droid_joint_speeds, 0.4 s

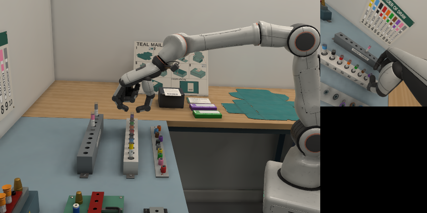R joints -11 10 93 2 43 -31, 695 177 105, 7 3 -100, 92 39 8, 12, tips 24 43 155, 25 90 156, 9 63 100, -14 58 88, -30 55 79. Torso joints 337. Camera 268 1184 514, 29 -90 -33, -95 -32 6

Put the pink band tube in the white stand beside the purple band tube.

[-0.18, 0.39, -0.70, -0.36, 0.36, 0.26, 0.92, 0.000, 0.000, 0.000, 0.000, 0.000, 0.000, 0.000, -0.002, 0.006, 0.000, 0.001, 0.008, 0.001, 0.002, 0.008, 0.000]
